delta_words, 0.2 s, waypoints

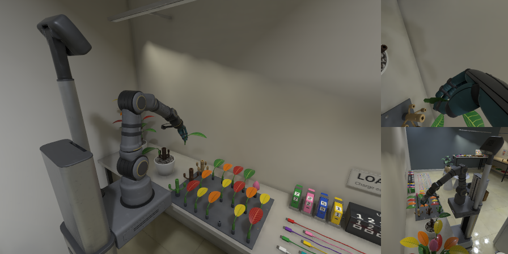R -43 450 1039, 27 96 -10, 32 1 95, 5, tips 13 29 105, 20 47 105, 6 46 106. Base. Camera 715, -1 34 94, 100 2 0

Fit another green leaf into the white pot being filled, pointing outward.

R left 56 down 9 away 18 cw 11 close 5t499506498i499497499m500496498 B500500500
